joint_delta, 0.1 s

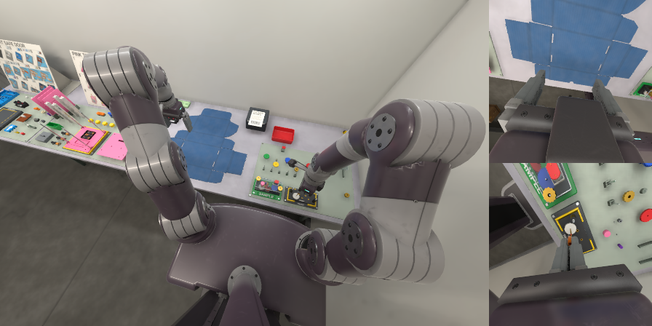R joints -7 5 33 127 0 15 112, 297 -160 102, -1 0 -100, 96 -27 -1, 7. L joints 33 27 6 95 0 53 -33, 417 417 212, 0 0 -100, 0 -100 0, 94. Torso joints 698. Base. Camera 6 17 753, 48 12 -87, 24 -97 0

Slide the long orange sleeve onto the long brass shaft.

R503508505495499491498493 L500500500500500500500500 B500500500
